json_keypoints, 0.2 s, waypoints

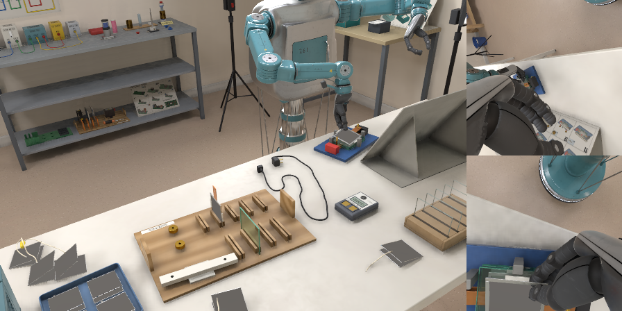R 533 -157 54, 74 -30 -60, -53 29 -80, 0, tips 16 41 124, 24 54 126, 6 56 126. L 499 279 271, 80 -2 -60, 34 84 43, 22, tips 15 -28 124, 24 -65 125, 6 -65 125. Base. Camera 1578 -1217 785, -76 41 -50, 50 86 -6
{"right": {"points": [443.8, -121.8, 126.5, 538.0, -160.3, 62.1, 527.3, -154.6, 46.2], "thumb": [15.9, 41.4, 124.3], "index": [24.3, 53.6, 126.1], "middle": [6.3, 55.5, 125.8]}, "left": {"points": [402.8, 281.0, 343.4, 505.8, 296.5, 280.2, 491.6, 261.5, 262.3], "thumb": [15.1, -28.4, 124.2], "index": [24.1, -65.0, 125.3], "middle": [6.5, -65.3, 125.2]}, "base": [0.0, 0.0, 0.000]}

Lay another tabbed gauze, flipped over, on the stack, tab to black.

{"right": {"points": [452.7, -125.7, 134.3, 541.3, -161.6, 61.0, 529.4, -155.2, 46.3], "thumb": [15.9, 40.4, 124.3], "index": [24.5, 54.5, 126.1], "middle": [6.3, 56.0, 125.3]}, "left": {"points": [403.0, 281.1, 343.3, 506.0, 296.4, 280.1, 491.8, 261.7, 262.2], "thumb": [15.1, -28.7, 123.9], "index": [24.2, -65.0, 125.2], "middle": [6.0, -65.0, 125.1]}, "base": [0.0, -0.1, 0.000]}
